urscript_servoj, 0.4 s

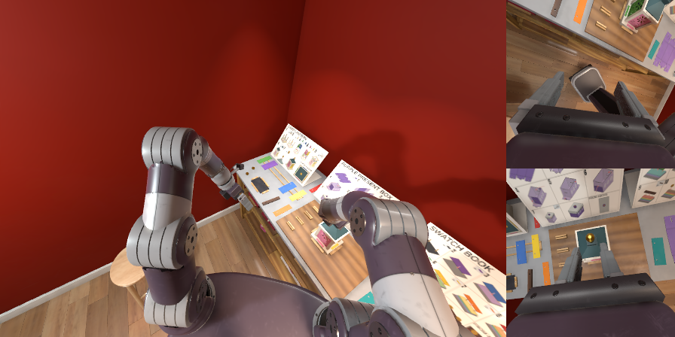R joints -1 -8 79 79 101 -27 123, 448 -284 287, 37 -45 -81, -77 -64 0, 36. L joints 6 22 17 109 41 39 101, 430 135 345, 5 -41 -91, -63 -72 29, 94. Torso joints 888. Base. Camera 23 14 967, 70 12 -71, 18 -98 0
servoj([-0.0148, -0.1450, 1.3822, 1.3841, 1.7605, -0.4791, 2.1476]) # right
rq_move(158) # right
servoj([0.1069, 0.3880, 0.2884, 1.9085, 0.7188, 0.6837, 1.7698]) # left
rq_move(0) # left
set_torso([0.888])
set_base([0.000, 0.000, 0.0000])

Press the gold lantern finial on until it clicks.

servoj([-0.1196, -0.1600, 1.2224, 1.6119, 1.7627, -0.5131, 2.2538]) # right
servoj([0.1067, 0.3493, 0.3720, 1.8553, 0.7131, 0.6893, 1.7779]) # left
set_torso([0.890])
set_base([0.000, 0.000, 0.0004])
